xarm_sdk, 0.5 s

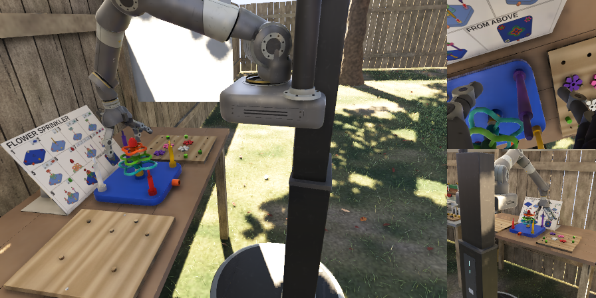R 650 13 106, -3 -8 -100, -18 -98 8, 125, tips 0 -77 176, 30 124 157, 0 72 178, -30 125 157. Base. Camera -104 833 559, 32 -84 -43, -94 -33 -5
arm.set_servo_cartesian([650.4, 13.3, 105.6, 175.3, 0.8, -10.3])
arm.set_gripper_position(699)
arm.move_thumb(0.0, -76.8, 176.5)
arm.move_index(30.3, 124.5, 157.1)
arm.move_middle(0.0, 71.7, 178.1)
arm.move_ring(-30.3, 124.9, 156.6)
base.move(0.0, 0.0, 0.0)

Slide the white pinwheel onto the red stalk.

arm.set_servo_cartesian([650.0, 13.0, 160.6, 175.3, 0.9, -10.3])
arm.set_gripper_position(503)
arm.move_thumb(0.0, -62.7, 175.9)
arm.move_index(30.3, 124.8, 156.7)
arm.move_middle(0.0, 48.7, 178.0)
arm.move_ring(-30.3, 124.1, 157.1)
base.move(-0.1, 0.0, 0.0)
